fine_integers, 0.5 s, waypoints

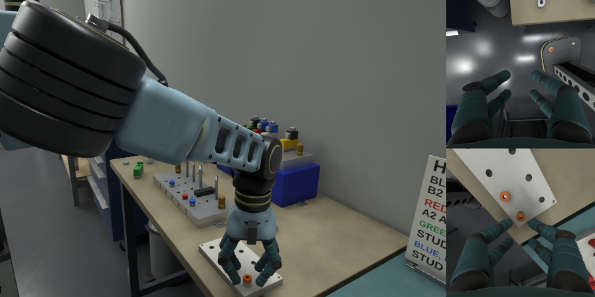R 253 -448 914, 0 0 -100, 70 -72 0, 24, tips 19 -20 131, 19 20 131, -19 21 131, -19 -20 131. L 246 449 1030, 0 0 -100, -25 -97 0, 32, tips 19 24 131, 19 -24 131, -19 -24 131, -19 24 131. Base. Camera -93 -752 1288, 64 71 -30, 74 -67 2
25278,-44757,91429,-29069,-11821,-48,2416,1879,-2047,13130,1857,1989,13113,-1857,2057,13093,-1857,-2044,13093,24560,44946,103042,-31149,3988,-3,3185,1854,2431,13116,1857,-2374,13108,-1857,-2377,13118,-1857,2378,13120,0,0,0

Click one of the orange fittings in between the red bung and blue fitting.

25366,-44733,89111,-29074,-12017,21,2445,1879,-2042,13133,1857,2025,13068,-1857,2091,13082,-1857,-1942,13064,24547,44938,103047,-31151,3989,2,3194,1855,2336,13030,1857,-2350,13132,-1857,-2407,13125,-1857,2409,13127,4,-16,0
